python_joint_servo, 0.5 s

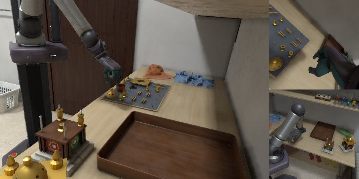R joints -7 41 32 114 54 -11 -76, 451 304 143, 0 0 -100, 70 71 0, 19, tips 15 23 124, 15 71 126, 6 43 74, -10 40 66, -21 39 59. Torso joints 736. Camera 1263 -113 472, -77 52 -37, 53 84 8
arm.servo_j([-0.120, 0.720, 0.566, 1.982, 0.938, -0.198, -1.328])
arm.gripper.move(0.019)
arm.move_thumb(0.015, 0.023, 0.124)
arm.move_index(0.015, 0.071, 0.126)
arm.move_middle(0.006, 0.043, 0.074)
arm.move_ring(-0.010, 0.040, 0.066)
arm.move_little(-0.021, 0.039, 0.059)
torso.move(0.736)

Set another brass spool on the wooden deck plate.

arm.servo_j([-0.367, 0.880, 0.601, 1.880, 0.932, -0.283, -1.366])
arm.gripper.move(0.020)
arm.move_thumb(0.015, 0.022, 0.124)
arm.move_middle(0.006, 0.043, 0.075)
arm.move_little(-0.021, 0.040, 0.059)
